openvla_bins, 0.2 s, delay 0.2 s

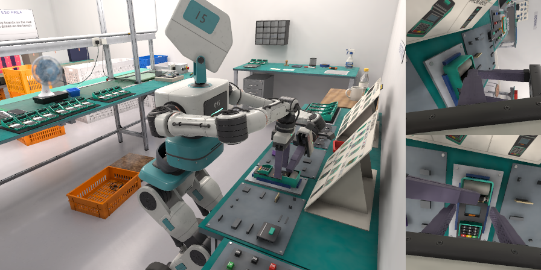R 305 134 1095, 2 92 39, -51 35 -79, 80. L 336 129 1083, -56 71 -43, -33 -67 -67, 0. Base. Camera 1361, -3 -92 -39

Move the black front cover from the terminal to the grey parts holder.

128 129 128 128 128 128 159 128 129 128 128 128 128 0 128 128 128
